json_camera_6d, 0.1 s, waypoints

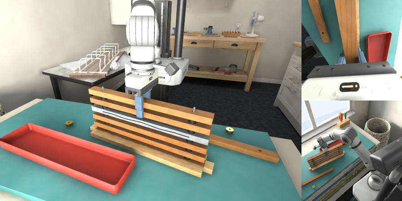R -23 30 525, -1 89 45, -45 40 -80, 30. Base. Camera 429, 1 -89 -45
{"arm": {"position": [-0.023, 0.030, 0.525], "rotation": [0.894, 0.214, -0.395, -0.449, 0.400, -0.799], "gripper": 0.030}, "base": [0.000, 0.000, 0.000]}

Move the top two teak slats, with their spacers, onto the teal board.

{"arm": {"position": [-0.022, 0.015, 0.517], "rotation": [0.895, 0.208, -0.394, -0.446, 0.403, -0.799], "gripper": 0.000}, "base": [0.000, 0.000, 0.000]}
